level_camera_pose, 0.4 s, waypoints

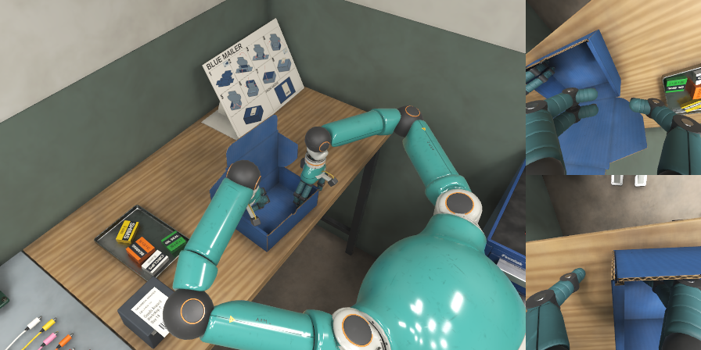R 146 1030 912, -1 100 0, -66 0 -75, 81, tips 0 -49 146, 12 49 147, -12 48 147. L -60 891 739, -7 93 37, -92 9 -39, 39, tips 0 29 129, 12 -27 131, -12 -27 130. Base. Camera 1053, 0 72 70, 100 0 0
R536757478499600500434500425081t500500500i500500500m500500500 L485723435493593537408509461039t500500500i500500500m500500500 B500500500

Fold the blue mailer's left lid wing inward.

R533755479501600503435503424081i500499500 L465724437476584549403482483040i500498500m500499500
